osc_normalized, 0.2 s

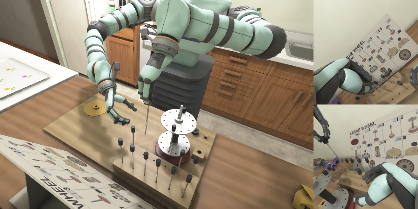R 571 27 151, -22 88 -43, 97 15 -18, 40, tips 13 13 105, 18 66 105, 3 66 105. L 609 114 283, 1 -1 -100, -100 -8 -1, 5, tips 13 -31 105, 18 -46 105, 3 -51 106. Base. Camera 914 287 541, -71 -34 -62, -48 87 7

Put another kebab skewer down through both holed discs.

[0.002, -0.002, -0.001, 0.000, 0.000, 0.000, 0.00, 0.000, 0.000, 0.000, 0.000, 0.000, 0.000, 0.000, 0.000, 0.000, -0.171, 0.056, 0.220, 0.005, 0.010, -0.022, 0.95, 0.000, 0.000, 0.000, 0.000, 0.000, 0.000, 0.000, 0.000, 0.000, 0.000, 0.000, 0.000]
